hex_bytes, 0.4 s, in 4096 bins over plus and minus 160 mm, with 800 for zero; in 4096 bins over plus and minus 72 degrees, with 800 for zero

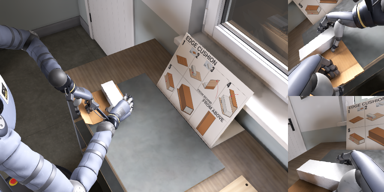R -123 1050 900, -27 59 76, 82 -27 51, 91, tips 16 -3 124, 21 103 125, 4 103 125, -12 104 122, -28 103 103. L -266 1056 855, -13 98 -16, -88 -19 -44, 27, tips 15 -26 124, 21 -67 125, 4 -68 125, -12 -69 122, -28 -71 109. Camera 1091, 0 74 67, 100 0 0

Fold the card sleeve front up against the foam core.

8008008008008008000848008008008008008008008008008008008008008008007FF7EB80B81B8037FCE1B7F884880B8008587FE80088A7E98008678007FE864801
